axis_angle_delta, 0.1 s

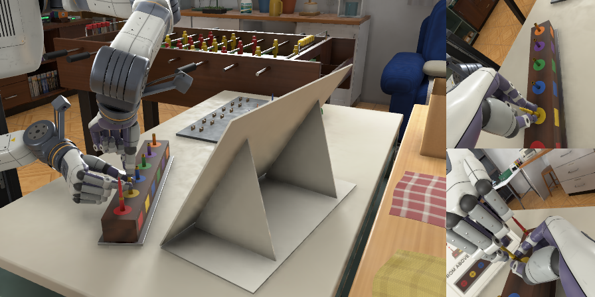R 510 34 73, 77 57 -27, 60 -80 0, 0, tips 15 37 124, 16 55 126, 7 45 63, -11 43 56, -22 42 51. L 514 38 109, 0 0 -100, 90 -44 0, 5, tips 15 -33 124, 16 -61 126, 7 -45 68, -10 -42 60, -22 -40 55. Base. Camera 1098 -397 448, -58 71 -40, 78 63 0

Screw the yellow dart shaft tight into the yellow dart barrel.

right position: 0.0 0.0 0.0; thumb: 0.1 0.9 -0.3; index: 0.2 -1.0 -0.3; middle: 0.0 0.0 0.0; ring: 0.0 0.0 0.0; little: 0.1 -0.1 0.1
left position: 0.1 0.0 0.0; rotation: -0.02 -0.01 1.00 26.0; gripper: 0.4; thumb: 0.0 0.0 0.0; index: 0.0 0.0 0.0; middle: 0.0 0.1 0.3; ring: 0.0 0.1 0.5; little: 0.1 0.0 0.3
